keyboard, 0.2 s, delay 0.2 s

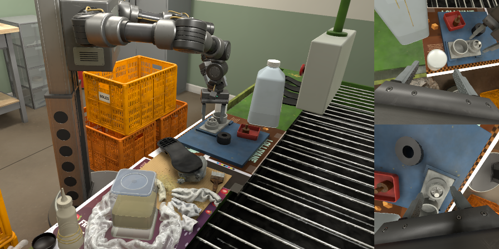R 138 563 1175, 0 100 0, -100 0 -4, 66. L 173 498 1389, 35 82 -46, -79 0 -61, 85. Base. Camera 1438, 2 46 89, 100 -5 0

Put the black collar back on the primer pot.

R> d1 r11 s3 q1 z9
